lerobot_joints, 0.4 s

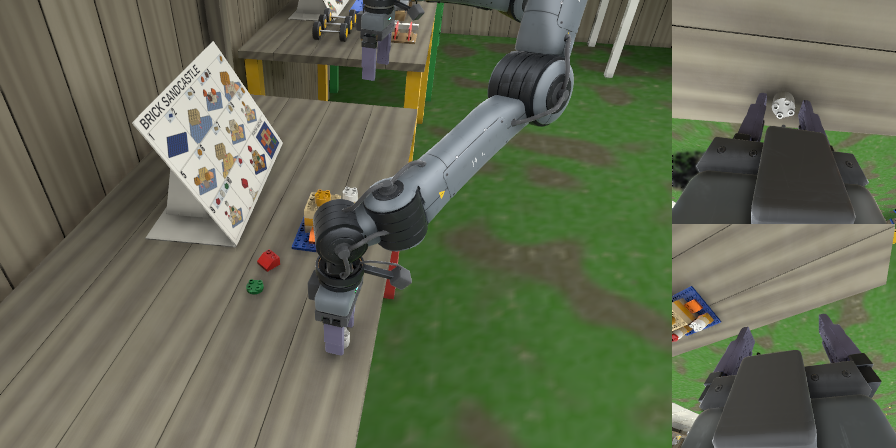R joints 10 -7 -40 97 3 -109 37, 390 38 230, 0 0 -100, 0 -100 0, 94. L joints -1 16 57 62 -31 -72 -23, 245 631 23, 0 0 -100, 9 -100 0, 48. Torso joints 576. Base. Camera 54 1123 660, 29 -73 -62, -93 -37 0
{"right_j1.pos": 9.5, "right_j2.pos": -6.7, "right_j3.pos": -39.6, "right_j4.pos": 97.0, "right_j5.pos": 3.0, "right_j6.pos": -108.6, "right_j7.pos": 37.2, "right_grip.pos": 100, "left_j1.pos": -0.9, "left_j2.pos": 15.8, "left_j3.pos": 56.6, "left_j4.pos": 61.8, "left_j5.pos": -31.1, "left_j6.pos": -72.2, "left_j7.pos": -22.6, "left_grip.pos": 51, "t1.pos": 576.0, "forward.pos": 0.0, "left.pos": 0.0, "turn_left.pos": 0.0}

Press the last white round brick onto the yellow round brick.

{"right_j1.pos": 9.5, "right_j2.pos": -6.7, "right_j3.pos": -39.6, "right_j4.pos": 97.0, "right_j5.pos": 3.0, "right_j6.pos": -108.6, "right_j7.pos": 37.2, "right_grip.pos": 100, "left_j1.pos": -0.9, "left_j2.pos": 16.1, "left_j3.pos": 56.2, "left_j4.pos": 61.0, "left_j5.pos": -30.9, "left_j6.pos": -71.5, "left_j7.pos": -22.8, "left_grip.pos": 0, "t1.pos": 575.9, "forward.pos": -0.1, "left.pos": -0.3, "turn_left.pos": 0.0}
